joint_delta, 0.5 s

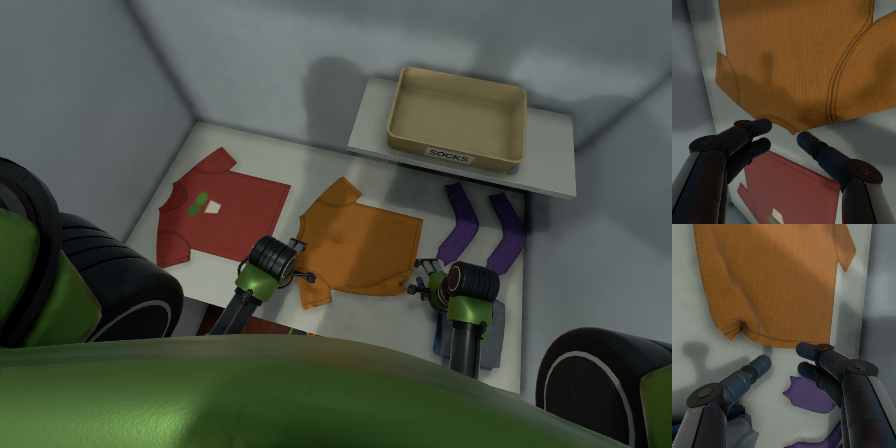R joints 2 -32 128 7 -102 -15, 326 -180 92, 55 25 -80, 80 11 58, 26, tips 0 -22 146, 12 21 147, -12 21 146. L joints -19 -34 130 -3 -99 8, 313 166 97, 60 -6 -80, -78 18 -60, 26, tips 0 22 145, 12 -21 146, -12 -21 147. Torso joints 689. Base. Camera 88 11 891, 39 7 -92, 19 -98 0

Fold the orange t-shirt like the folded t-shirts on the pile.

R496494501445535327501t500500500i500500500m500500500 L521498500455501310501t500500500i500500500m500501500
